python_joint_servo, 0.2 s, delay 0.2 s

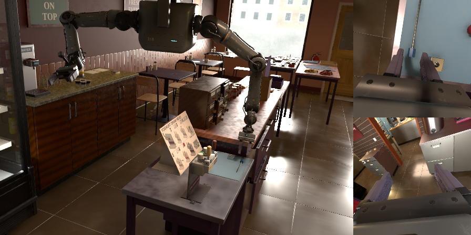R joints -8 90 -41 122 37 -17 -98, 497 -399 502, 96 14 -24, 9 -97 -22, 94. L joints -20 61 -80 66 35 4 -107, 43 523 64, 41 -8 -91, -19 -98 -1, 39. Torso joints 746. Base. Camera 1877 451 860, -93 -18 -32, -21 98 6
right.servo_j([-0.146, 1.565, -0.720, 2.122, 0.645, -0.304, -1.706])
right.gripper.move(0.094)
left.servo_j([-0.349, 1.069, -1.389, 1.148, 0.604, 0.066, -1.860])
left.gripper.move(0.039)
torso.move(0.746)
base.move(0.000, 0.000, 0.000)

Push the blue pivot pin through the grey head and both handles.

right.servo_j([-0.146, 1.566, -0.720, 2.122, 0.646, -0.304, -1.705])
left.servo_j([-0.325, 0.987, -1.382, 1.019, 0.579, 0.120, -1.844])
